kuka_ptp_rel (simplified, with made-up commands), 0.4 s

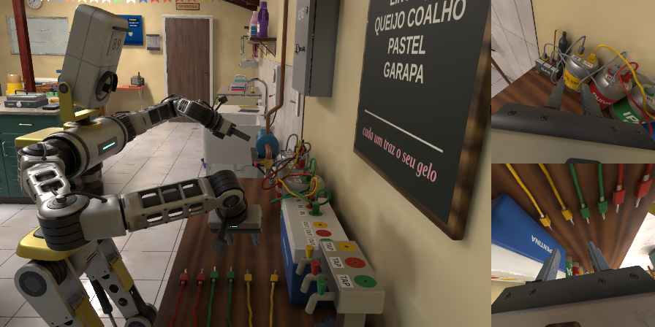R joints 82 52 -75 81 -69 75 -63, 534 -214 122, 12 56 -82, -99 6 -10, 51. L joints 113 68 -99 132 43 -94 89, 474 328 254, 77 42 -48, 49 -87 1, 32. Torso joints 408. Base. Camera 619 -1019 553, -10 95 -28, 99 11 2

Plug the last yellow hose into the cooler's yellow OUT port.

R: PTP_REL {A1 -4.54, A2 -4.84, A3 -0.47, A4 -5.83, A5 -7.49, A6 -13.53, A7 -2.72}
R: GRIP(31.8)
